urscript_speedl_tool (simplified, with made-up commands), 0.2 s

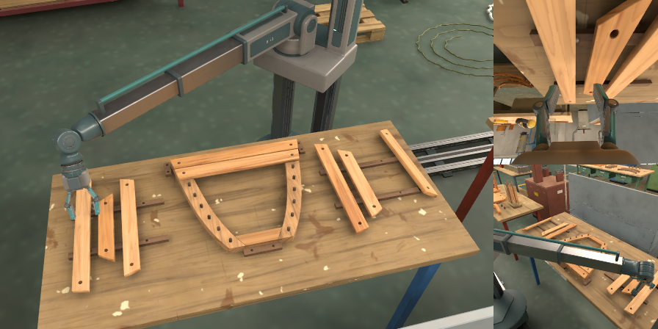R -498 1076 813, 14 86 -50, 96 0 26, 60. Base. Camera 1156, 0 73 69, 100 0 0

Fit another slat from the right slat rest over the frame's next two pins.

speedl(in_tool([-0.012, -0.044, 0.014, 0.01, 0.01, 0.03]), a=5)
rq_move(95)
set_base([0.000, 0.000, 0.00])
